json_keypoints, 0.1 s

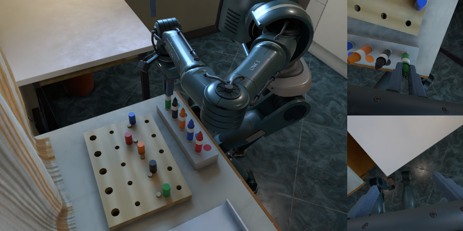R 372 -187 222, 0 0 -100, 0 -100 0, 110. L 337 186 125, 0 0 -100, 36 -93 0, 13. Base. Camera 375 849 727, -6 -67 -74, -100 7 1
{"right": {"points": [372.3, -186.8, 342.4, 372.3, -121.7, 222.4, 372.3, -251.7, 222.4]}, "left": {"points": [337.3, 185.7, 245.3, 342.8, 170.1, 125.3, 330.9, 201.0, 125.3]}, "base": [0.0, 0.0, 0.000]}

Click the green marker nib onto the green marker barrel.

{"left": {"points": [337.2, 185.8, 239.0, 341.7, 172.9, 119.0, 332.0, 198.2, 119.0]}, "base": [-0.1, 0.0, 0.000]}
